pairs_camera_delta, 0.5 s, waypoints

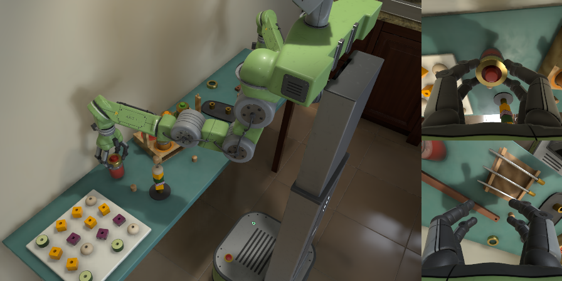R 246 -362 1788, -2 71 70, -13 69 -71, 60, tips 18 -38 147, 18 38 147, -18 38 147, -18 -38 146. L -373 72 1383, -3 71 70, 65 -52 55, 39, tips 19 27 145, 18 -28 145, -18 -28 145, -18 27 145. Base. Camera 1131, 3 -71 -70

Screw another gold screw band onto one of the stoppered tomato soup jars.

R: position x=+0 y=+0 z=+0 rotation rx=+0.2 ry=+0.1 rz=-0.1 grip=+1 thumb thumb_x=+0 thumb_y=-1 thumb_z=+0 index index_x=+0 index_y=+1 index_z=+0 middle middle_x=+0 middle_y=+0 middle_z=+0 ring ring_x=+0 ring_y=+0 ring_z=+0 | L: position x=+4 y=+3 z=+2 rotation rx=+1.1 ry=-24.5 rz=-24.2 grip=-15 thumb thumb_x=+0 thumb_y=-32 thumb_z=-15 index index_x=+3 index_y=+46 index_z=-25 middle middle_x=+2 middle_y=+46 middle_z=-24 ring ring_x=+2 ring_y=-45 ring_z=-24 | base forward=+1 left=+0 turn_left=+0.0
